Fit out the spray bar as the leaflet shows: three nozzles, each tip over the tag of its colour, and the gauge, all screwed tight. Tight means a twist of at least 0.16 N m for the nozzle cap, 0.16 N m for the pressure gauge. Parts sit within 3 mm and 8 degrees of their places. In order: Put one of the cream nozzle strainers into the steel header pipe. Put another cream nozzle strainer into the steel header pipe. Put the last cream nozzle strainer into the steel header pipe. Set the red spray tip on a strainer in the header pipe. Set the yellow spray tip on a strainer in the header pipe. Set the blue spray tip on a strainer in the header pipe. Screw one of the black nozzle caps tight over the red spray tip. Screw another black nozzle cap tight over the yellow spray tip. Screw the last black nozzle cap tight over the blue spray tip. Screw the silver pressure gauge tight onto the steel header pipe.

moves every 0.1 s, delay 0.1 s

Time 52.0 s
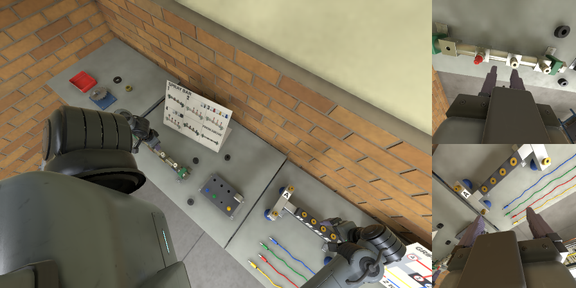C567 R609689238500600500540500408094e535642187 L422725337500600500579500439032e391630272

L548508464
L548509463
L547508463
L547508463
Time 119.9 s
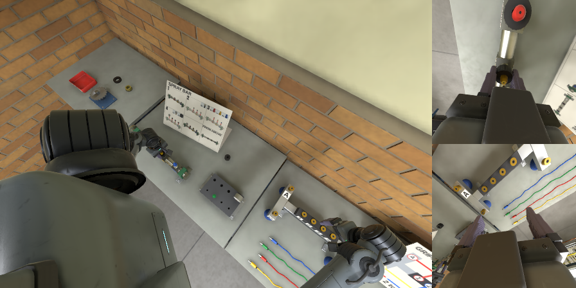C567 R609688238500600500540500408094e535642187 L425739334500600500562500578033e419646258

L500500500500527500500
L500500500501540500500
L500500501501549500500
L501500501500553500500
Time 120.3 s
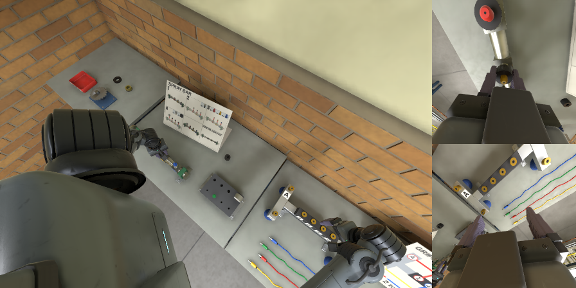C567 R609689238500600500540500408094e535642187 L425739334500600500595500531033e407641263

L501500501500554500500
L501500501500554500500
L501500501500554500500
L501500500500554500500
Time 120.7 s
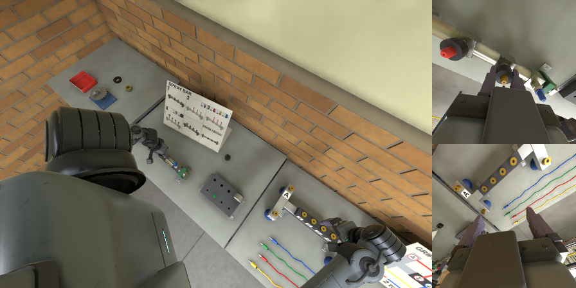C567 R609689238500600500540500408094e535642187 L425739334500600500587500450033e394632274

L501500500500554500500
L502500500500553500500
L502500500500553500500
L502500500500554500500
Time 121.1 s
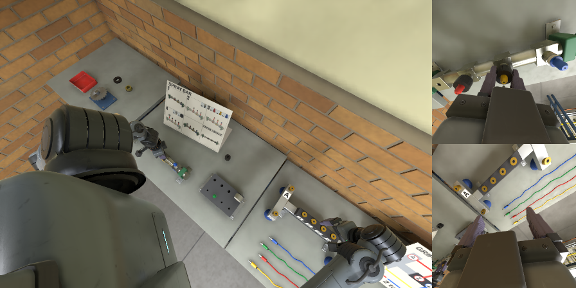C567 R609689238500600500540500408094e535642187 L425739334500600500531500405033e387625285

L502500500500554500500
L502500499499554500500
L502500499499551500500e500483532
L502500499500538500500
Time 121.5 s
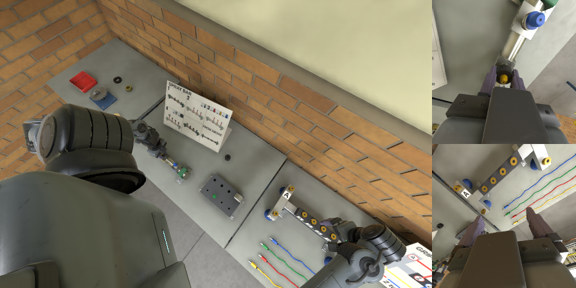C567 R609689238500600500540500408094e535642187 L425739334500600500443500418033e383613304

L502500499500525500500
L501500499499519500500
L501500499499517500500
L501500499500517500500
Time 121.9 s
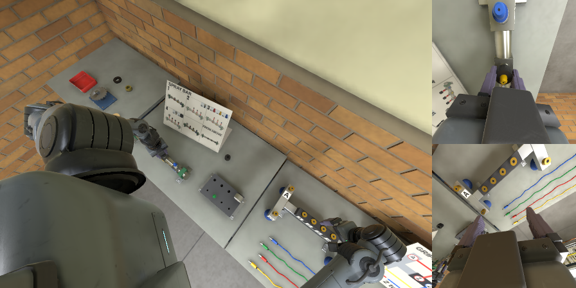C567 R609688238500600500540500408094e535642187 L425739334500600500420500439033e384611309

L501500498500520500500
L501500498499533500500
L501500498499547500500
L501500498500553500500
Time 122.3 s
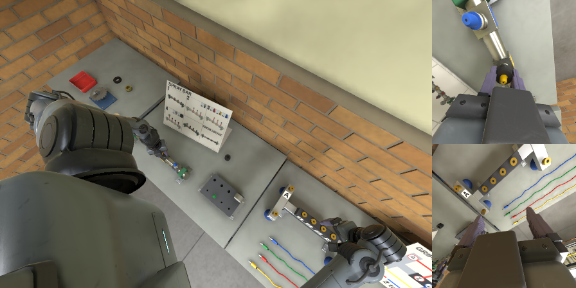C567 R609688238500600500540500408094e535642187 L425739334500600500402500479033e385607316

L501500498500554501500e515489527
L501500498500553501500
L501500498500553501500
L500500498500554501500
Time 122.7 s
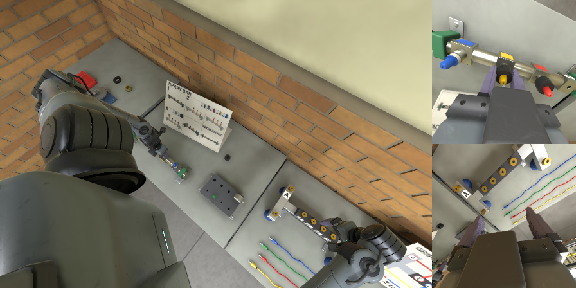C567 R609688238500600500540500408094e535642187 L425739334501600500425500567033e393600331

L500500499500552501500e514494516
L500500499500544501500
L500500499500533501515
L500500499500517501514
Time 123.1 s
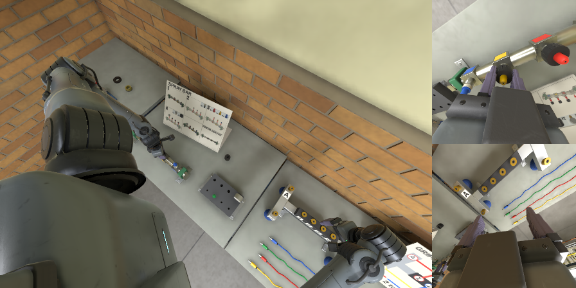C567 R609688238500600500540500408094e535642187 L425740334501600500478500598033e398599336

L500500499500505501500
hold
hold
hold
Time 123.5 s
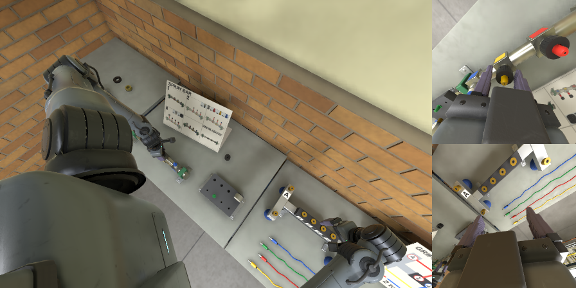C567 R609688238500600500540500408094e535642187 L425739333500600500488500599048e399598337

hold
hold
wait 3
L500500500500487500500
L500500500500473500500
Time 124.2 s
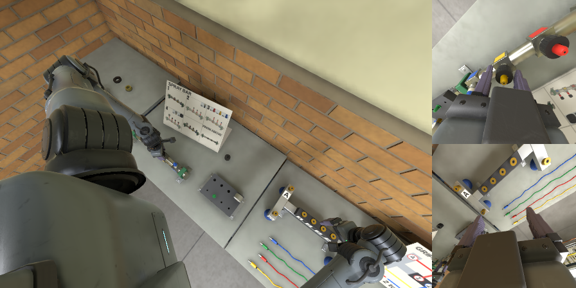C567 R609688238500600500540500408094e535642187 L425739334500600500485500599047e399598337

L499500500500460500500e488504488
L500500500501450500500
L499500499500447500500
L500500500500447500500
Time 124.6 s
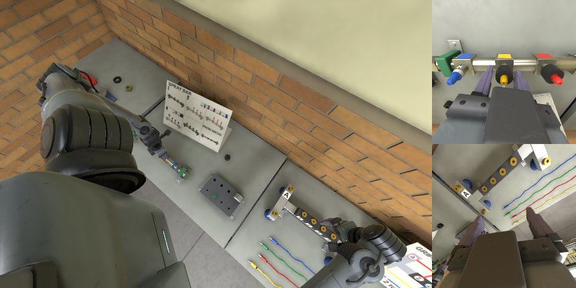C567 R609688238500600500540500408094e535642187 L425739333500600500427500569047e394600332

L500500501500446500500e483511474
L500500500500446500500
L499500500500446500500
L500500500500446500500
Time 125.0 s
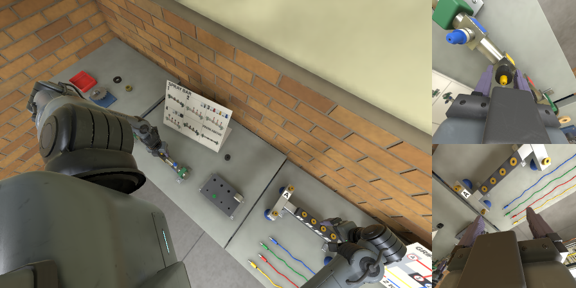C567 R609688238500600500540500408094e535642188 L425739334500600500400500492047e388604322

L500501500500446501500e490518466
L501501500500446501500
L501500500500447500500
L500500500501447500500
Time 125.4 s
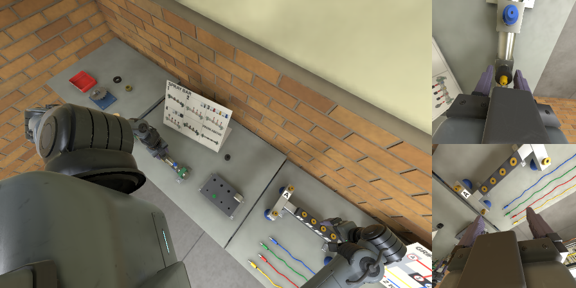C567 R609688238500600500540500408094e535642187 L425739334500600500440500420047e384612307

L500500500500446500500
L500501499500447500500
L500500500500446500500
L500500500500446500500e513524464
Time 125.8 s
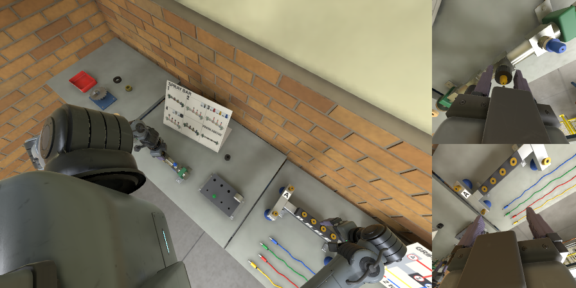C567 R609688238500600500540500408094e535642187 L425739334500600500518500402047e384620292

L500500501500447500500
L501501500500447500500
L500501500500446501500
L500500500500446501500
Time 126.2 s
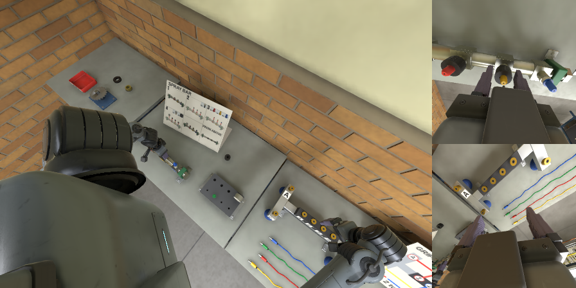C566 R607686239500600500538500408094e531641191 L425737340500600500589500455047e393631280

L500500500500447500500
L500500500500447500500
L501500500500446500500
L501500500500448500500
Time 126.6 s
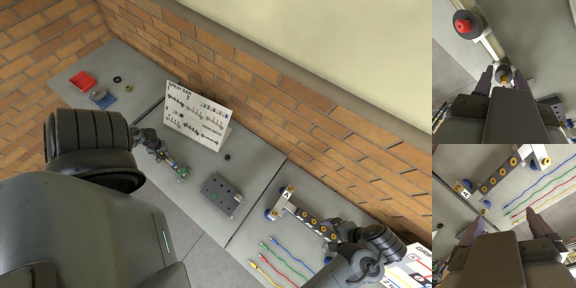C566 R607686239500600500538500408094e531641191 L425737339500600500593500537047e407640269

L500500500500457501500
L500500500500468501479
L500500501501483500500
hold
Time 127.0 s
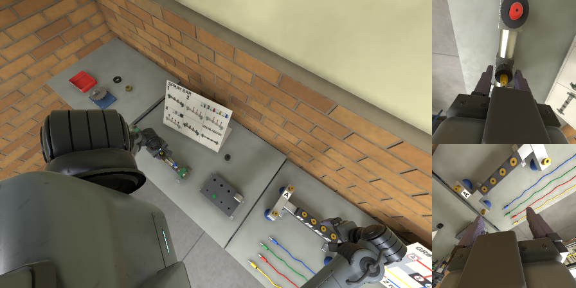C566 R607686239500600500538500408094e531641191 L425737339500600500565500576047e416644264

L499500500
hold
hold
hold
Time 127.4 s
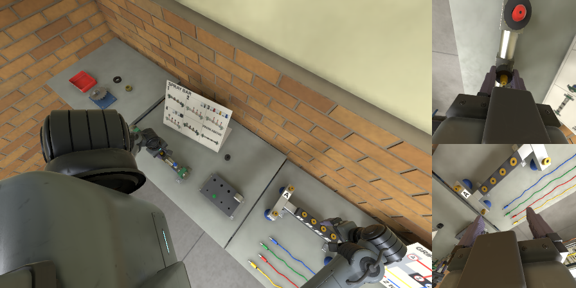C566 R607686239500600500538500408094e531641191 L425737339500600500564500577034e417644264

hold
L500500500500513500500
L500500500500527500490
L500500500500540500500
L500500500500549500500
